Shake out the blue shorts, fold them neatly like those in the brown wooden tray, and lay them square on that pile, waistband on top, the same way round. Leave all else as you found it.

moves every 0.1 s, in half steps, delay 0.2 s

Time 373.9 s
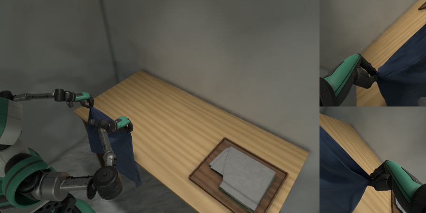C542 R447744468524596516546474585000t515541624i522553626m503548624r488547622l472549609e449693357 L384743522520597516423526442000t515465623i521452625m505452626r488453622l472452609e270708500

R530532542 L528532544
R528530542 L526532542
R526530540e496506540 L524532540e530508506
R524528540 L524528540e530506506
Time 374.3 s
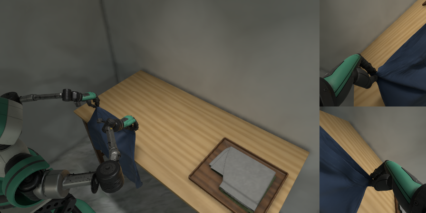C542 R453751476524596516547474585000t515541624i522553626m503548624r488547622l472549609e449696365 L390750531520597516423526442000t515465623i521452625m505452626r488453622l472452609e276711501

R526524538 L524524540e530508504
R524522536 L522522536e528512502
R522518530 L518520530e526508502
R512512518 L510514520500498500500
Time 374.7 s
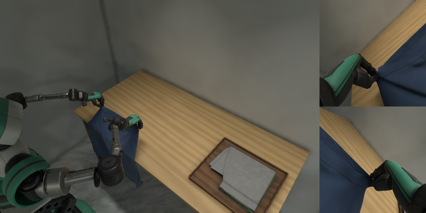C542 R458756484524596516546474585000t515541624i522553626m503548624r488547622l472549609e448697373 L395756538520597516423526442000t515465623i521452625m505452626r488453622l472452609e282713502

R504504508
hold
R500498498
hold
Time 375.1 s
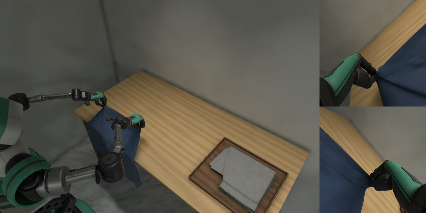C542 R460758487524596516546474585000t515541624i522553626m503548624r488547622l472549609e447698375 L397758541520597516423526441000t515465623i521452625m505452626r488453622l472452609e285713502

L500500500
hold
hold
B502500500
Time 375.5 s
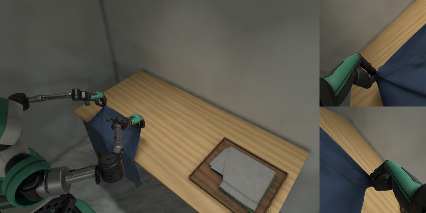C542 R460758487524596516546474585000t515541624i522553626m503548624r488547622l472549609e447698375 L397758541520597516423526441000t515465623i521452625m506452626r488453622l472452609e284713502

B505500500
B510501500
B515501500
B520501500
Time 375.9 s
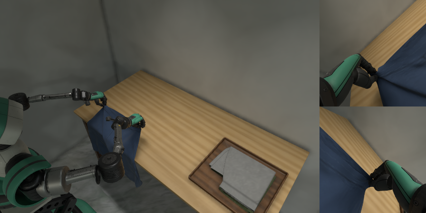C542 R460758487525596516546474585000t515541624i522553626m503548624r488547622l472549609e448698376 L397758542520597516423526441000t515465623i521452625m505452626r488453622l472452609e285713502

B524501500
B528502500
B531502499
B534502499
